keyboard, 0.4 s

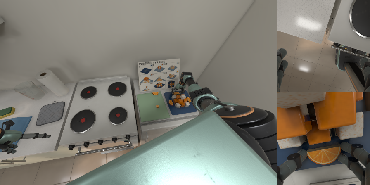R 388 761 549, 1 100 0, -100 1 -2, 56, tips 0 -39 145, 12 37 147, -12 33 147. L -566 546 75, 0 100 0, 91 0 41, 126, tips 0 75 145, 12 -74 147, -12 -74 147. Base. Head -24 54. Camera 790, 0 81 59, 100 0 0

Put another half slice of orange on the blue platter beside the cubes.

R> r1 z4 thumb 0 -6 1 index 0 5 1 middle 0 5 1
